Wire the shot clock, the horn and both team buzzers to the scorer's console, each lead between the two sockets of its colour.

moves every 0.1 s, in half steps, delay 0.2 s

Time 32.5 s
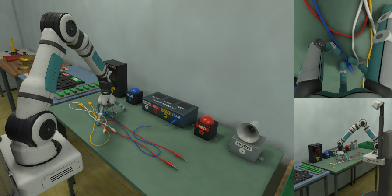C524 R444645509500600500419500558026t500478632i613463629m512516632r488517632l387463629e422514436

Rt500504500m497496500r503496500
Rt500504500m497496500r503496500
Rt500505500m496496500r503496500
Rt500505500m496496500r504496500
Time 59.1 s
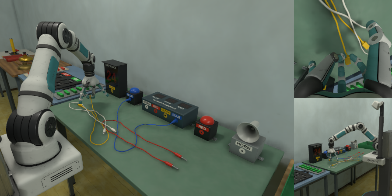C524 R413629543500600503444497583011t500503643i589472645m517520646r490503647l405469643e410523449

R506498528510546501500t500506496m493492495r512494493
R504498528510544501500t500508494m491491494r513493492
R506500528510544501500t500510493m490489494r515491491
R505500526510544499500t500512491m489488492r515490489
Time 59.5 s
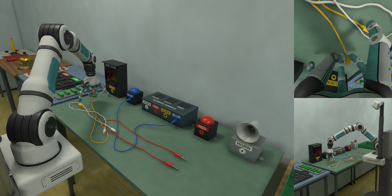C524 R415629550502599510475491596011t500503643i589472645m517520646r490503647l402468641e410525451

R503498526510544499500t500510493m490489493r515491490
R504500528510544501500t500511492m489488492r515490489
R506502528508544501500t500510493m490489493r515491490
R512506529508536501500t500511492m490488493r515490490
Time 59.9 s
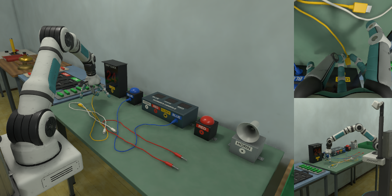C524 R416630556506599515507484598011t500504643i589472645m516520646r490503646l402468641e409528453

R518512532506528501500t500510493m490489493r515491490
R528522531504516499500t500508495m491490495r513493492
R532526530502506500500t500503498i499500501m494494497r511496495
R527520525502502500500
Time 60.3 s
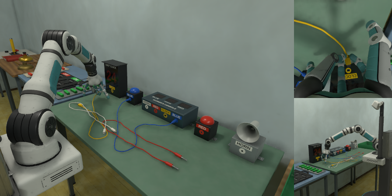C524 R419632564509598518532480593011t500504643i589472645m516520646r490503646l402468641e410534458

R520512518
R511504511
R506500503i501500499
hold
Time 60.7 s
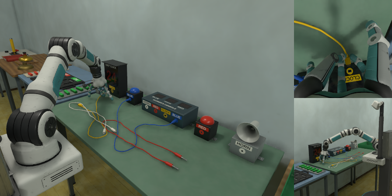C524 R424637569510598518533479592011t500503643i588472646m517521647r489503647l402468641e412539462

hold
hold
R507496505
R514496512
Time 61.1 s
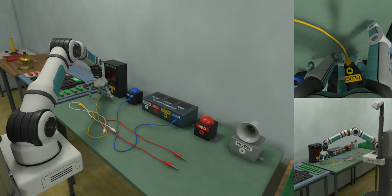C524 R424637569510598519533479592011t500503643i589472645m517521647r489503647l402468641e412539462

R520496518502502502500
R523496519
R520494518
R514496512
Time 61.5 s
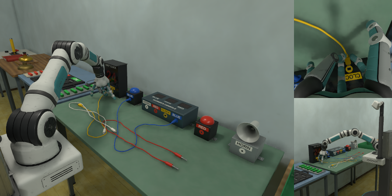C524 R428636573509598519534479592011t500503643i589471645m517521647r489503647l402468641e414543464

R511496509
R511498507
R509496507504500498500
R509494507507500495500
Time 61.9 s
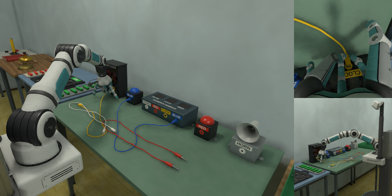C524 R431637576509598519534479592011t500503643i589471645m517520646r489503647l402468641e415547466

R509492505514500486500t500507495m492493495r512495493
R508490503520500479500t500510494m491492495r514493492
R506486503522500479500t500512492m490491494r515492491
R507488505518502484500t500514490m489490493r516491490
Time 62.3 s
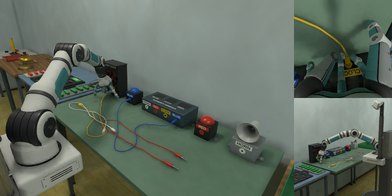C524 R432636577517595527531469590009t500501644i589472645m517518646r489502646l402468641e414542464

R507490507513500488500t500516488m487488491r517490488
R505494505t500516488r517489487
hold
hold
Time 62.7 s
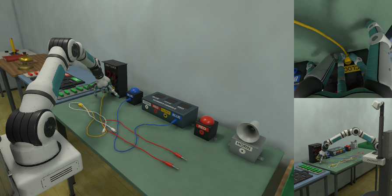C524 R432635577525591534528460587009t500502644i589472645m517518646r490501646l402468641e412539462

R509494507t500520484i501499500m485485488r519487484l498500499
R511492509t500529472m479476480r525479474
R514492512t500531469m478475478r526478472
R518492516i499500500r526478472
R518492516
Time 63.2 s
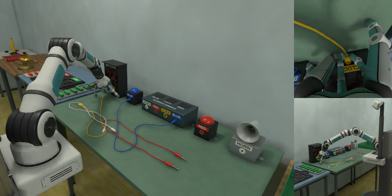C524 R433635577525591534528460587009t500503643i590471645m517517645r490500645l400468640e412539462

R516492516
R516492514t500526473r523486477l501500500
Rm479484483r523487478
Rl501500500
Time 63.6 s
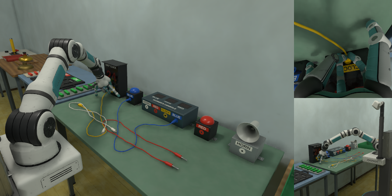C524 R433635578525591534528460587008t500507640i589471645m516509642r492493641l400468640e412540462

Rl504501502
Rl506502503
R513490510l506502503
R509490507l505502503
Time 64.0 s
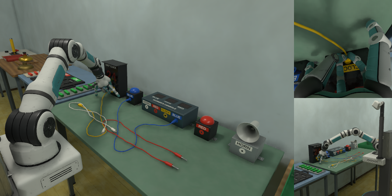C524 R433635578525591534528460587008t500507640i589471645m516509642r492493641l404469642e412540462

R504492501l505502502
R500490498
R497490494r522487479
R495488493502500500500t500524475
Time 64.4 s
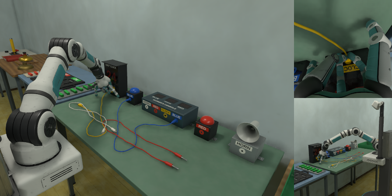C524 R433635578525591534528459587009t500508639i589471645m516510642r493492640l411471645e412539462

R495488493
hold
hold
R499496496 B500500500
hold
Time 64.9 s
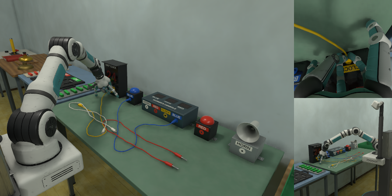C524 R433635577525590534529459586010t500509639i589471645m516511643r494491639l411471645e412538461

R500492498502500500500t500521478r520490482
Rt500519480m481488485r519491484
hold
R498488502t500517482m484488487r516491485l499499500
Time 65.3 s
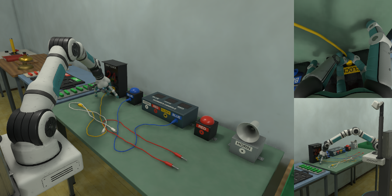C524 R433636576525591534529460587011t500513636i589472645m514505640r496489637l411471645e412538461

R496484502t500501495i504497498m490496494r509501495l492497496
R496482502t500475507i511495494m500509502r495520505l485495492
R496482502t500459510i515494491m506517506r487531508l482494489
R496482501502498500500t500460510i514496491m506520507l485495489
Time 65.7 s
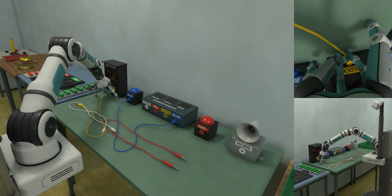C524 R433636576525591534530460587010t500512636i591471644m514505640r494490638l407470643e412538461

Rt500465507i512496491m504518505r493522505l490497492
Rt500488501i509497493m500508502r497511502
Rt500499500i507498494m498502500
R499498496m498499500l497499497
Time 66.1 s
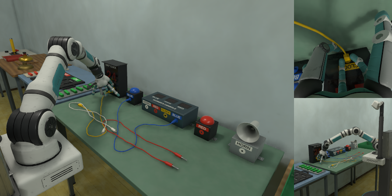C524 R432634577525591534529459587043t500469646i607465634m520524647r482520646l391465633e412538461

Rt500502500r500502501
hold
R498496496r500501500l498499498
R497496494t500502500m499498500r501499500l498499498
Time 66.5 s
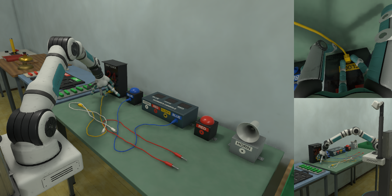C524 R432634577525591534529459587044t500470646i613464629m518524647r482524647l389464631e412537461

R495494493t500504499i499500501m498497499r503497499l499500499
R495492493t500512495i496501504m493490495r507490495l502501502
R491484489498500502500t500499500i500499500m500500501r500501500l500500499
R488474485495500507500t500497502i501500499m501502501r498502501
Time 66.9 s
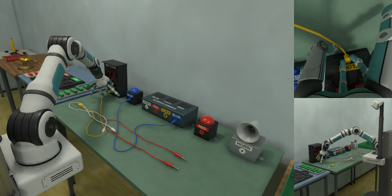C524 R431634576525591535529459587035t500475645i612464630m515521645r485521645l388464630e411536460

R484458482491500511500t500494503
R483448476487500512500i501500499
R479440464491504509500l499500500
R484446452495514507500l500500501
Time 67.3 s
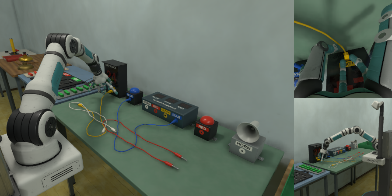C524 R428626572519594529531466589039t500472647i613464629m516522646r484522646l388464629e411533458

R497464430495528507500l500500501
R513486414495540507500
R524498404495548507500
R528502402495552509500
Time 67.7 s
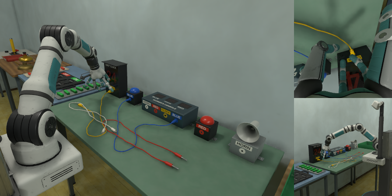C524 R427619559519596522549471582040t500472647i613463629m516523646r483522646l388464630e411523449

R530504399493554509500
R530506399493554509500
R530506399493554507500
R530504399495552509500
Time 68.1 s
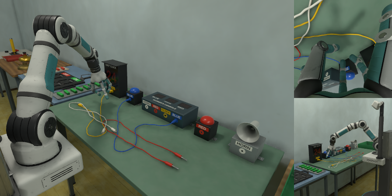C524 R433620537519598511579478558040t500472647i613463629m516523646r483522646l388464630e413515439

R530504399497552508500
R530504399497554508500
R530504399499554510500
R530504399501552510500
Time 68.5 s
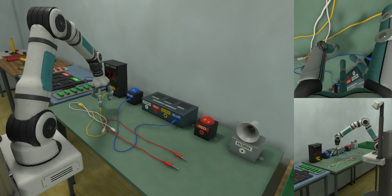C524 R440622516515599502596485523040t500472647i613463629m516523646r483522646l388464630e415509428

R531506397503552508500
R531506397503554508500
R530504399501554510500
R528504404501550510500
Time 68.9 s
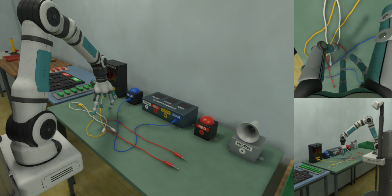C524 R447624494508600499598492483040t500472647i613463629m516523646r483522646l388464630e416503414

R527508410503546508500
R522510421503540506500
R516512448501526504500
R507514473498514502500
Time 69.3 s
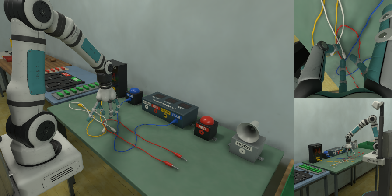C524 R452625475501600500587499450040t500472647i613463629m516523646r483522646l388464630e415501403

R503514490
R501510496
hold
hold
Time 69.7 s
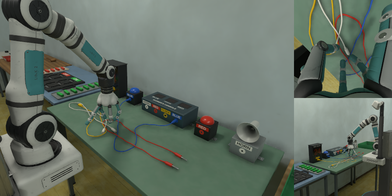C524 R453628472500600499584499445040t500472647i613463629m516523646r483522646l388464630e416501403

hold
R502510498502498500500t500501500
R501522496502494500500
R501532494500492500500
R503536496500492500500
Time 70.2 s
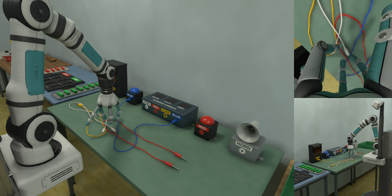C524 R453630472500600500584499446040t500472647i613463629m516523646r483522646l388464630e417501405

R503532496
R501522496500502500500
R502516500500508500500
R502514502500512500500
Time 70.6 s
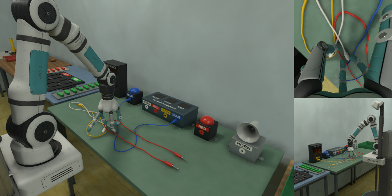C524 R454637472500600499586499450039t500473647i613463629m516523646r483522646l388464630e419502409

R502512502500514500500
R502510502502512500500
R502508500
R502506498
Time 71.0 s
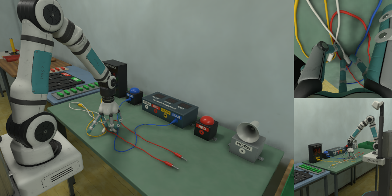C524 R454641472500600499582499442039t500473647i613463629m516523646r483522646l388464630e421503412

Rt500499500
Rm500499500
Rr501500500
hold
Rt500501500r501500500
Rt500504500m498496500r503497500
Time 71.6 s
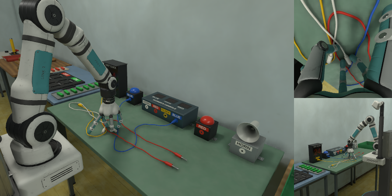C524 R454641472500600500581500441039t500473646i613463629m516522646r484522646l388464630e421503412

R500504498
Rt500504500m498496500r502497500
Rt500504500m497497500r502496500
Rt500504500m500501500r502496500
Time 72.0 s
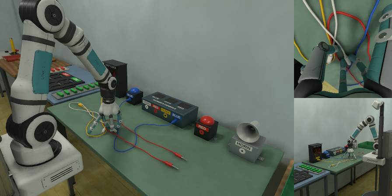C524 R454641473500600500581500441033t500476646i613463629m515520646r486520646l388464630e421503412

Rt500504500m500501500r503496500
Rt500504500r503496500
Rt500504500r503496500
Rt500504500r503496500
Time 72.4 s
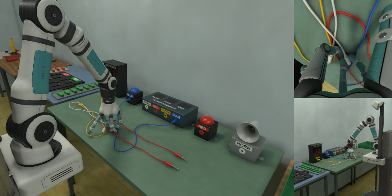C524 R454641472500600500581500441027t500481646i613463629m515519646r487517647l388464630e421504412

Rt500504500r503496500
Rt500504500r504496500
R500504498t500504500r504496500
Rt500504500r504496500
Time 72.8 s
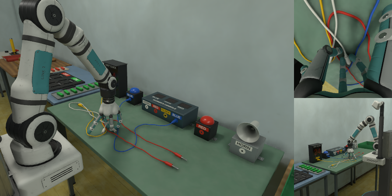C524 R454641472501600500581499441022t500485646i613463629m515519646r489514647l388464630e421504412

Rt500504500r504496500
Rt500504500r504496500
Rt500504500m499500500r504496500
Rt500504500r504496500
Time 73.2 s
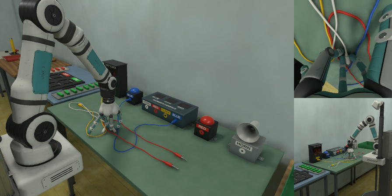C524 R454641472501600500581499441015t500490646i613463629m516520647r492509647l388464630e421503412

Rt500505500r505496502
Rt500501499m498499499r505496501
Rt500506496i497501503m495495497r504496496l501500500
Rt500503497i494502505m496498498r502500496l504501503
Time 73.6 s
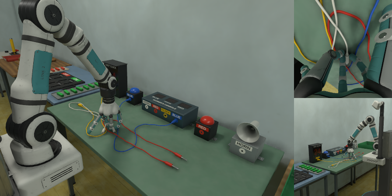C524 R454641472501600500581499441011t500493648i613463629m516520647r495505649l388464630e421503412

Rt500504498i494502505m496497499r502499496l504501503
Ri494502505
Ri494502504l499500499
Ri495502504
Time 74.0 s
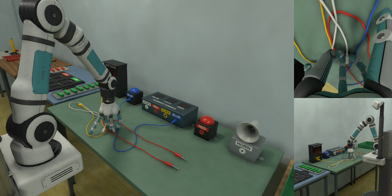C524 R454641472501600500581499441010t500494646i607465634m515520647r494505646l396466637e421504412

hold
hold
Rr503499499
hold
hold
hold
Rt500502499
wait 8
Rt500501499
hold
hold
hold
hold
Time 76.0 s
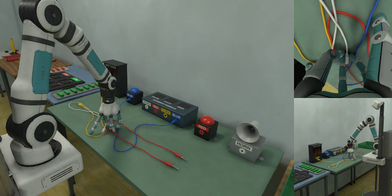C524 R454641472501600500581499441010t500494646i602467638m515519647r494505647l398467638e421503412

Rt500502499
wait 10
R500500498
R500492498
R500480498
R500468498r503499498
R500464498
R499464496
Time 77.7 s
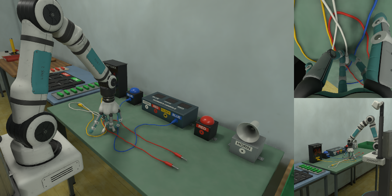C524 R454638473500600500581500441010t500494646i602467638m515519647r494506647l398467638e420503410

R500468498
R500476498
R500486498
R500492498t500502499
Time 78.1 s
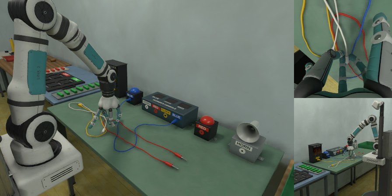C524 R454632472500600500581500441010t500494646i602467638m515519647r494506647l398467638e418501406

hold
R502498498
Rr504498498
hold
Rt500503499
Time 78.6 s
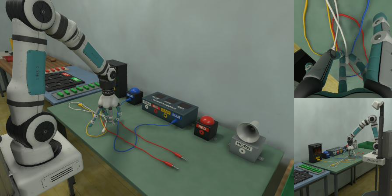C524 R454630472500600500581500441010t500494646i602467638m515519647r493506647l398467638e417501405

hold
hold
Rt500502499
hold
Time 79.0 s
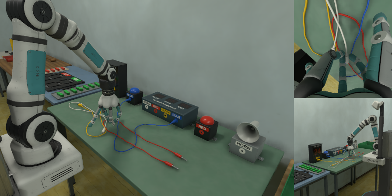C524 R454630472500600500581500441010t500495646i602467638m515519647r493506647l398467638e417501405

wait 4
R504498499500494500500t500501499
R507498505500488498500
R513500510499476496500
R520500514499466496500t500502499
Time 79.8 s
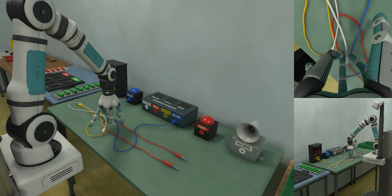C524 R455630473501600500583499444010t500494646i602467638m515519647r494506647l398467638e417501406

R524498517498460496500
R525498519497456494500
R525500521499454494500
R525500519499454494500
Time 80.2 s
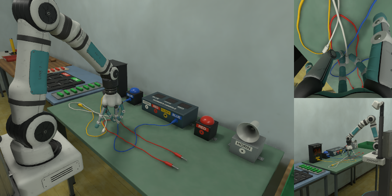C524 R460631477505600499595495470010t500495646i602467638m515519647r494506647l398467638e419502409

R525498519499454494500
R525498519499454494500
R525500521499456494500
R525500521499456494500
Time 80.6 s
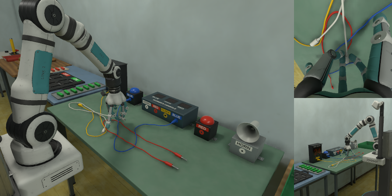C524 R465631482509600500599491505010t500495646i602467638m515519647r494506647l398467638e421504413

R525498521499454494500
R527498519501454494500
R526498517503454494500
R524500517503456496500
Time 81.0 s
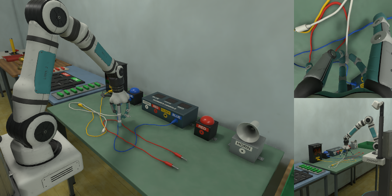C524 R471631487513599503592487538010t500495646i602467638m515519647r494506647l398467638e423505416

R524500517503456496500
R525500519505454495500
R525498521505454495500
R527498519505454495500
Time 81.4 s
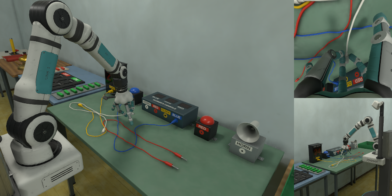C524 R476631492514598511574483566010t500494646i602467638m515519647r494506647l398467638e426506417

R527498519503454496500
R527498519503454496500
R527500519505456495500
R527504521505460495500
